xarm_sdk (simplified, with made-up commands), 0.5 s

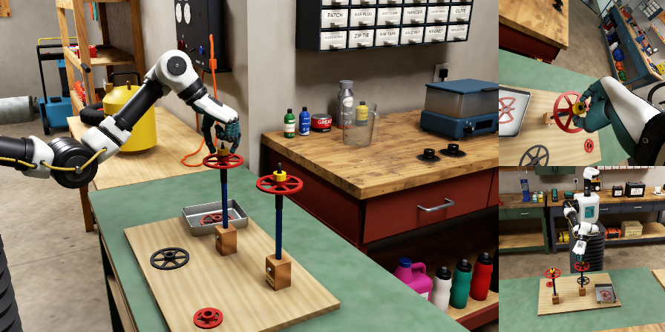R 655 -240 305, -1 0 -100, 82 -57 -1, 19, tips 14 23 124, 15 70 125, 7 44 70, -10 41 61, -22 40 55. Base. Camera 129 -1136 650, 52 78 -35, 83 -56 -1
arm.set_servo_cartesian([654.9, -239.8, 304.6, -179.5, 0.3, 55.6])
arm.set_gripper_position(167)
arm.move_thumb(14.3, 23.2, 124.1)
arm.move_index(15.0, 70.4, 125.3)
arm.move_middle(6.6, 43.8, 69.8)
arm.move_ring(-10.2, 40.9, 61.2)
arm.move_little(-21.6, 39.6, 55.3)
base.move(0.0, 0.0, 0.0)

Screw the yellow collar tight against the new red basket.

arm.set_servo_cartesian([654.5, -240.8, 304.6, -179.6, 0.1, 112.3])
arm.set_gripper_position(173)
arm.move_thumb(14.4, 23.1, 124.1)
arm.move_index(14.8, 70.5, 125.2)
arm.move_middle(6.6, 42.8, 73.8)
arm.move_ring(-10.1, 40.7, 64.5)
arm.move_little(-21.6, 39.6, 59.3)
base.move(-0.1, -0.2, 0.0)
